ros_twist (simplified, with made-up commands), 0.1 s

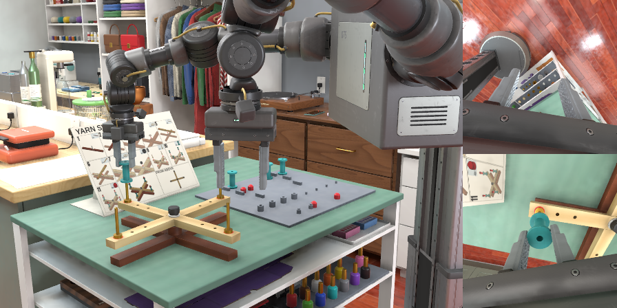R 655 -451 191, 0 0 -100, -92 39 0, 32. L 401 259 335, 0 0 -100, 96 -27 0, 60. Base. Camera 509 1138 600, -10 -97 -24, -99 11 -1

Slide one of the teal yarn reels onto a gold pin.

right_twist: {linear: {x: -0.005, y: 0.001, z: -0.126}, angular: {x: 0.00, y: 0.00, z: 0.00}}
right_gripper: {position: 0.000}
left_twist: {linear: {x: 0.000, y: 0.000, z: 0.000}, angular: {x: 0.00, y: 0.00, z: 0.00}}
left_gripper: {position: 0.060}
cmd_vel: {linear: {x: 0.000, y: 0.000}, angular: {z: 0.00}}
